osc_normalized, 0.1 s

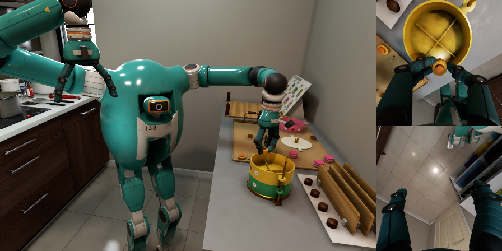R 288 -301 357, 0 0 -100, 0 100 0, 126, tips 0 -75 146, 12 74 147, -12 74 147. L 519 230 149, 0 0 -100, 8 -100 0, 23, tips 0 22 144, 12 -15 145, -12 -20 146. Base. Camera 984 -420 519, -77 52 -36, 55 83 3

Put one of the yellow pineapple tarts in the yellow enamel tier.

[0.000, 0.000, 0.000, 0.000, 0.000, 0.000, -1.00, 0.000, 0.000, 0.000, 0.000, 0.000, 0.000, 0.000, 0.000, 0.000, 0.003, 0.003, -0.029, 0.000, 0.000, 0.000, 0.87, 0.000, 0.000, 0.000, 0.000, 0.000, 0.000, 0.000, 0.000, 0.000, 0.000, 0.000, 0.000]
